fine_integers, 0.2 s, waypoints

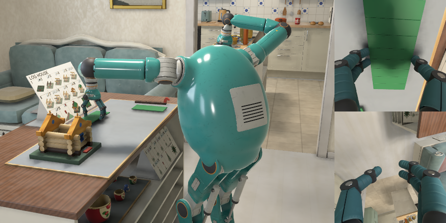R 402 -394 286, 28 -11 -95, 83 52 19, 34, tips 0 -26 145, 12 25 147, -12 25 147. L 531 382 41, 0 0 -100, 83 56 0, 80, tips 0 50 146, 12 -47 147, -12 -47 147. Base. Camera -1279 1148 669, 79 -54 -30, -57 -83 -1
40228,-39388,28593,14054,24661,648,3353,0,-2589,14537,1152,2474,14673,-1151,2474,14675,53135,38201,4079,-14779,-27666,-5,8032,0,5048,14567,1152,-4703,14686,-1152,-4684,14651,0,0,0

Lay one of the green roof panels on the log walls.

40202,-39397,28605,14054,24657,648,3419,0,-2645,14558,1151,2500,14678,-1151,2505,14683,51158,39773,6803,-15941,-26578,-187,6541,0,3874,14547,1151,-3783,14666,-1152,-3717,14629,3,-2,0
